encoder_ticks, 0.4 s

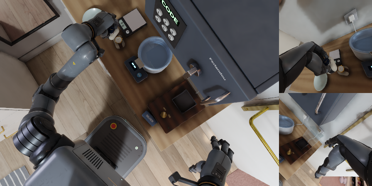R joints 64 117 -29 134 -75 74 -132, 386 -201 1208, 0 0 -100, 100 0 0, 96, tips 17 -13 122, 29 106 123, 6 107 125, -18 107 121. L joints 5 31 9 132 24 -93 22, 513 357 1039, 14 0 -99, -98 -15 -13, 27, tips 16 -25 123, 25 -68 125, 6 -69 124, -14 -63 121. Torso joints 678. Camera 339 35 1906, 7 7 -100, 68 -73 0
2777,3376,1719,3572,1197,2885,542,96,17,-13,122,29,106,123,6,107,125,-18,107,121,2103,2404,2156,3555,2325,991,2298,27,16,-25,123,25,-68,125,6,-69,124,-14,-63,121,678

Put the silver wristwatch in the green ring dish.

2777,3377,1719,3572,1198,2885,541,96,17,-13,122,29,106,124,6,107,125,-18,107,121,2112,2449,2268,3428,2383,1018,2228,12,19,-42,119,25,-57,122,6,-63,122,-14,-63,121,678
